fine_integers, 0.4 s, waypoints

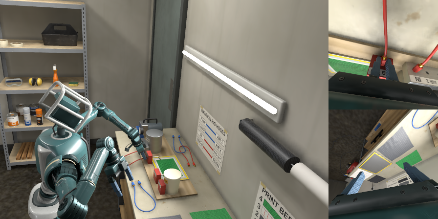R 306 -344 327, 39 -27 -88, 56 83 -1, 110. L 543 281 55, 41 1 -91, -2 100 1, 15. Base. Camera 133 -1362 1137, 28 88 -39, 96 -28 7
30649,-34392,32658,7780,25473,-2034,11000,54263,28086,5459,-222,27152,158,1523,0,0,0

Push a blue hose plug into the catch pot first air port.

30606,-34418,32637,7779,25470,-2032,11000,54047,28047,6654,-234,27138,161,2823,-15,-1,2
